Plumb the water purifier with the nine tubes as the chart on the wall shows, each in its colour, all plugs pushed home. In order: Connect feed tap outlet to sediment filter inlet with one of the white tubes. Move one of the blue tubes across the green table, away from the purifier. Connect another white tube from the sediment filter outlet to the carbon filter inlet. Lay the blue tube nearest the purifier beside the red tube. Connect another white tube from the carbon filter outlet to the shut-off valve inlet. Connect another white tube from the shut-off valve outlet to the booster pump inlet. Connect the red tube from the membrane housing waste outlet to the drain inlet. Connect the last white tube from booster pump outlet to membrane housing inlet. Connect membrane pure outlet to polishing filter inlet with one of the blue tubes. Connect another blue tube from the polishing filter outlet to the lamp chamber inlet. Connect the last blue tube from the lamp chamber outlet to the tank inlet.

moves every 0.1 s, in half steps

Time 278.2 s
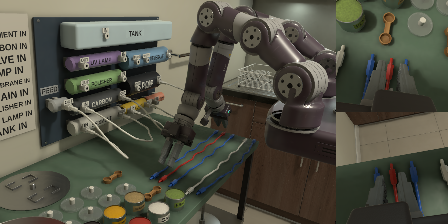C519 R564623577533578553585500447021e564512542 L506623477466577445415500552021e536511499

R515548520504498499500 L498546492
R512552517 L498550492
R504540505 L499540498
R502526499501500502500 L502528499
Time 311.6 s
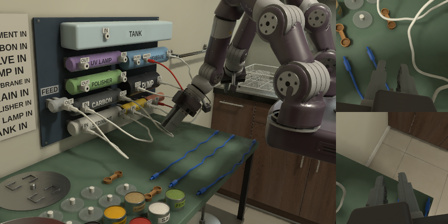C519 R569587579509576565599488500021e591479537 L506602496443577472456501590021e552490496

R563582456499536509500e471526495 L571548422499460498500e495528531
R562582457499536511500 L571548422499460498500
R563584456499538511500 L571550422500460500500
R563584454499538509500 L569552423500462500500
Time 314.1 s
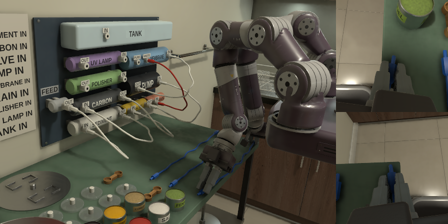C519 R597634564526576559591500459012e570523529 L534634462459576449423500563012e547524509

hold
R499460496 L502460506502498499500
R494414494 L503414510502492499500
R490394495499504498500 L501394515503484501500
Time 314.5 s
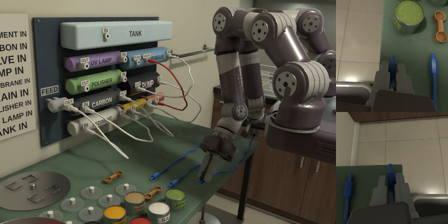C519 R596623563525577558592500460014e573513528 L534622464461577449420500561012e548514507

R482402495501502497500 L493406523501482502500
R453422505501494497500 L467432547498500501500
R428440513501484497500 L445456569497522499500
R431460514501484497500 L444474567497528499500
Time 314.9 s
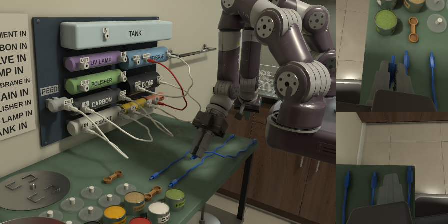C519 R585608564522577560594500466000e578496529 L526610474459577451423501564012e552497501

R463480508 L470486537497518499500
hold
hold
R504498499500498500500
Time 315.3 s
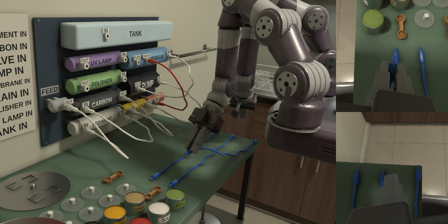C519 R582607565521577561595499468000e579494529 L524609477457577452427501568012e552496501

hold
hold
R528530497500512500521 L499488498
R556562492499522503500 L501478496
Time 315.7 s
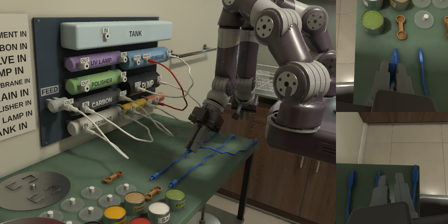C519 R584609565523577560594499466013e578496529 L524608477457577452427502568012e552495500

R566576491499526503500 L502474499
R561570488499526503500 L503478501
R539542491499516503500 L504486501
R516514497
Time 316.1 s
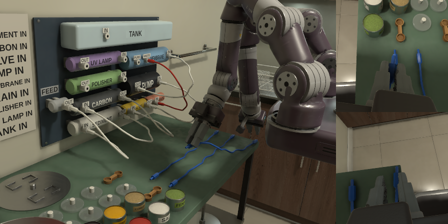C519 R595623563531577555587500450021e572510531 L524604477457577452427502568012e554491498

hold
R501498497500500500500
hold
hold
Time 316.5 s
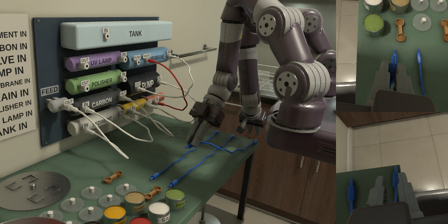C519 R595623563531578555587500450021e572510530 L524604477457577452427502568012e554491498

hold
hold
R503498501 L502496499
L503496501
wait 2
